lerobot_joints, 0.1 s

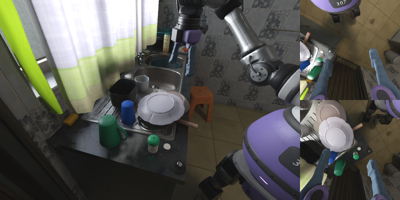R joints 3 128 14 108 131 -92 32, 359 -407 317, 0 0 -100, 15 99 0, 100. L joints 132 10 -92 86 -49 97 -102, 376 -8 355, 0 0 -100, 0 100 0, 100. Torso joints 260. Camera 693 -64 510, -42 -68 -60, -87 50 4
{"right_j1.pos": 2.7, "right_j2.pos": 128.2, "right_j3.pos": 14.3, "right_j4.pos": 108.0, "right_j5.pos": 131.3, "right_j6.pos": -92.3, "right_j7.pos": 31.5, "right_grip.pos": 100, "left_j1.pos": 131.7, "left_j2.pos": 10.0, "left_j3.pos": -92.4, "left_j4.pos": 86.1, "left_j5.pos": -49.3, "left_j6.pos": 97.3, "left_j7.pos": -102.0, "left_grip.pos": 100, "t1.pos": 260.2}

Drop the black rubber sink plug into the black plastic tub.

{"right_j1.pos": -4.3, "right_j2.pos": 132.5, "right_j3.pos": 17.0, "right_j4.pos": 110.9, "right_j5.pos": 133.1, "right_j6.pos": -84.1, "right_j7.pos": 41.5, "right_grip.pos": 60, "left_j1.pos": 131.6, "left_j2.pos": 10.0, "left_j3.pos": -92.4, "left_j4.pos": 86.1, "left_j5.pos": -49.2, "left_j6.pos": 97.3, "left_j7.pos": -102.0, "left_grip.pos": 100, "t1.pos": 260.2}
